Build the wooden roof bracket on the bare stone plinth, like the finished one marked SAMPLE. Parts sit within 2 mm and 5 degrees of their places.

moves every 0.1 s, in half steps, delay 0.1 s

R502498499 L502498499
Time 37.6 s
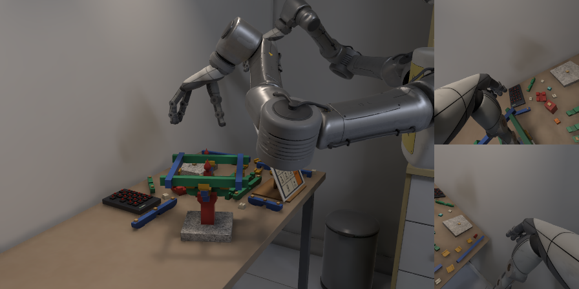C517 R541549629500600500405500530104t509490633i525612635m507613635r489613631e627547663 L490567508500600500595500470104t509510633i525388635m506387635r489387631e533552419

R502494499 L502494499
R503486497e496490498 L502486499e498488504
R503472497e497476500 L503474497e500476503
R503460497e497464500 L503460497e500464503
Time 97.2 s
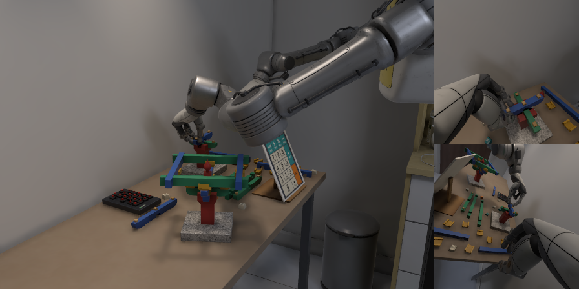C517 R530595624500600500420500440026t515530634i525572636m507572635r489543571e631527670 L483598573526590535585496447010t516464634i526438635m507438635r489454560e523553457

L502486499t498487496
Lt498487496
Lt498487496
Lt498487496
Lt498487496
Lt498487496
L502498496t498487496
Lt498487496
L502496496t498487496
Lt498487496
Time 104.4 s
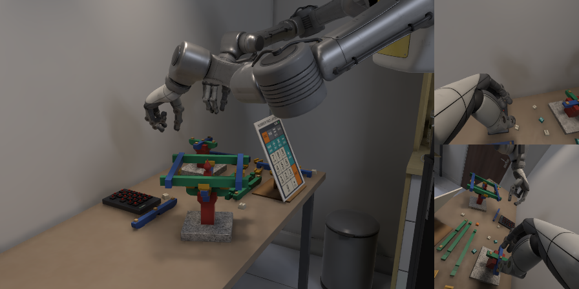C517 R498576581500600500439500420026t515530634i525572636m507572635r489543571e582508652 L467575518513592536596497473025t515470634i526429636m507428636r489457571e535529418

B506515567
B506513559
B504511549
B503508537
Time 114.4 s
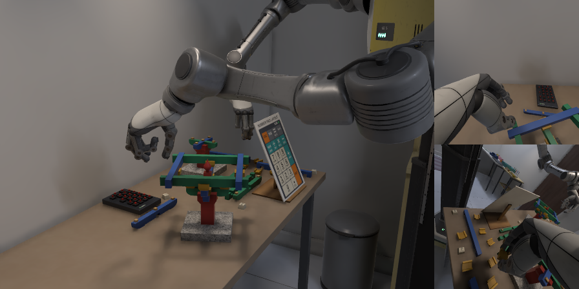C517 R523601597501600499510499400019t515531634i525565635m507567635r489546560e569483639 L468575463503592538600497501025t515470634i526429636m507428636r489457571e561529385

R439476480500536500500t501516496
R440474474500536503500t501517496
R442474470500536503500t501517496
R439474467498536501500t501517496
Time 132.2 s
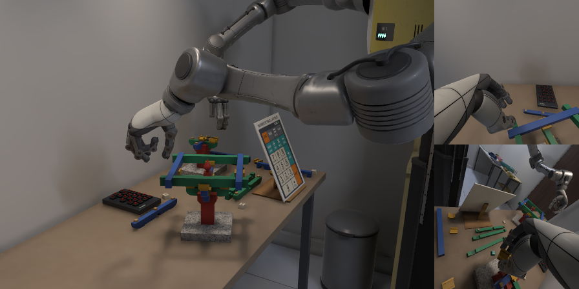C517 R502588583501600500512500401020t515531634i526567635m507566635r489547560e559485636 L468575463503592538600497501025t515470634i526429636m507428636r489457571e561529385

R460482505500538500500t499514496
R459486503500538500500t499514496
R454490504501538502500t499514496
R451494504501536502500t499514496
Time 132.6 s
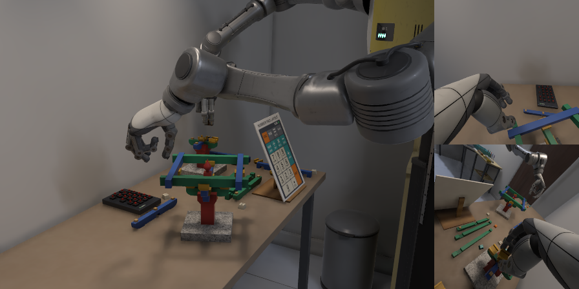C517 R492585584501600501484501401020t515531634i526567635m507566635r489547560e558483635 L468575463503592538600497501025t515470634i526429636m507428636r489457571e561529385

R451508504500534503500t499514496
R454530504500530503500t499514496e480532491
R464544504501522502500t499514496
R482548500t499514496
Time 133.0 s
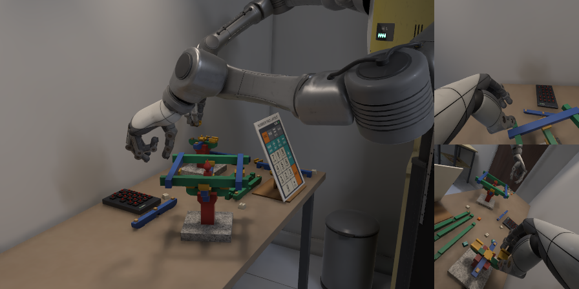C517 R480589586501600500457501410020t515531634i526567635m507566635r489547560e555489634 L468575463503592538600497501025t515470634i526429636m507428636r489457571e561529385

R496538498t499514496
R502518499t499514496
Rt499514496
Rt499514496
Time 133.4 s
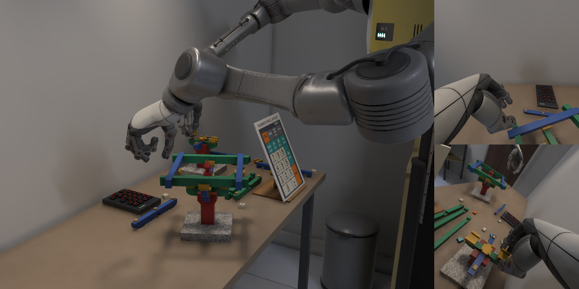C517 R478596586501600501455501411020t515531634i526567635m507566635r489547560e554493633 L467575463503592538600497501025t515470634i526429636m507428636r489457571e561529385

Rt499514496
Rt499514496
Rt499514496
R502496499t499514496
Rt499514496
Rt499514496
Rt498514496
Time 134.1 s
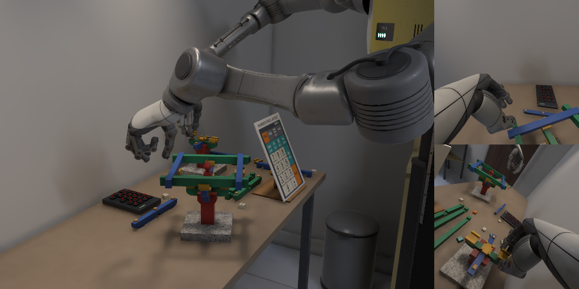C517 R478596586501600501455501410020t515531634i526567635m507566635r489547560e554493633 L468575463503592538600497501025t515470634i526429636m507428636r489457571e561529385

Rt498514496
Rt498514496
R503500500497498500500t498514496
R501504502t498514496
R503506500t498514496
R503506500t498514496
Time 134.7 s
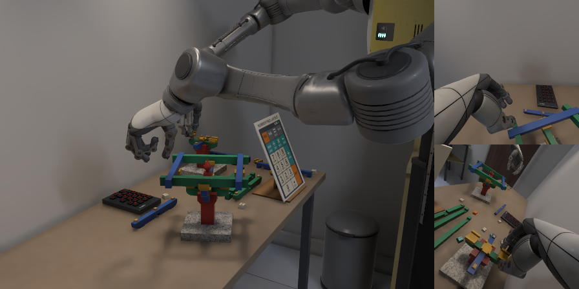C517 R478597586501600500456500410020t515531634i526567635m507566635r489547560e554495633 L468575463503592538600497501025t515470634i526429636m507428636r489457571e561529385

R503506500t498514496
R502506499t498514496
R503504497t498514496
R506500498t498514496
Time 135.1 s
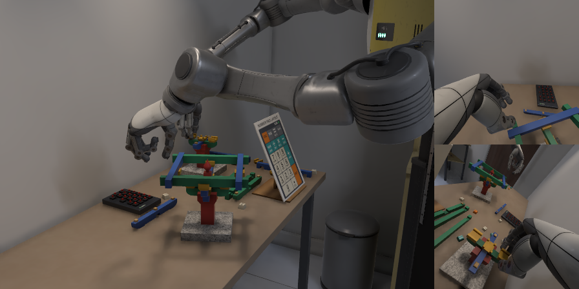C517 R478599586501600500456500410020t515531634i526567635m507566635r489547560e553496632 L468575463503592538600497501025t515470634i526429636m507428636r489457571e561529385

Rt498514496
Rt498514496
Rt498514496
Rt498514496
Rt498511497i499495498m500495498
Rt499504499i500498499m500498499
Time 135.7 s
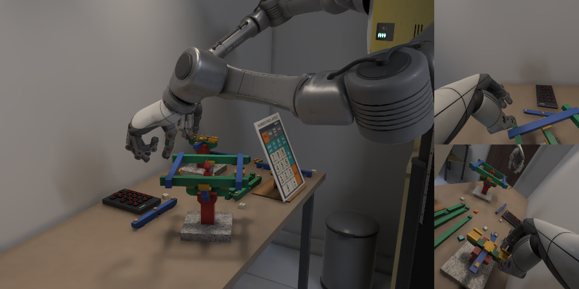C517 R478599586501600500456500410020t515531634i526567635m507566635r489547560e554496633 L468575463503592538600497501025t515470634i526429636m507428636r489457571e561529385

Rt500499500i500501500m500501500
hold
Ri500501500m500501500
Rt500499500i500501500m500501500
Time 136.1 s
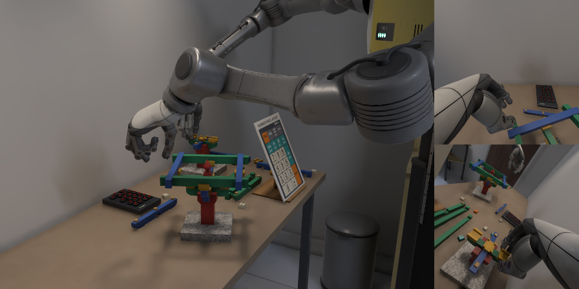C517 R478599586501600500456500410023t515529634i526568635m507567636r489547560e554496633 L468575463503592538600497501025t515470634i526429636m507428636r489457571e561529385

Rt500497500i500503500m500503500
Rt499493500i500508500m500508500r500499503
Rt499495500m500508500r500499506
Rt500498500r500499506
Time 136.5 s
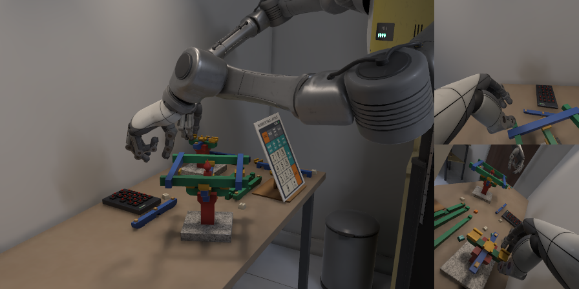C517 R478599586501600500456500410029t515526634i526571635m507571636r489546561e554496633 L468575463503592538600497501025t515470634i526429636m507428636r489457571e561529385

Rt500501500r500499506
Rr500498505
R502494499r500498504
R502474499
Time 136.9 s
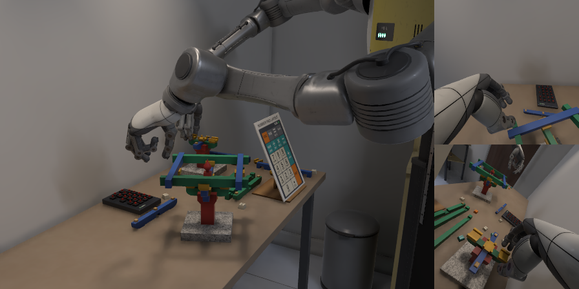C517 R478599586501600500456500410036t514524634i526576635m507577636r489544569e554496633 L468575463503592538600497501025t515470634i526429636m507428636r489457571e561529385

R503450497
R504432499
R504426499
R503440497
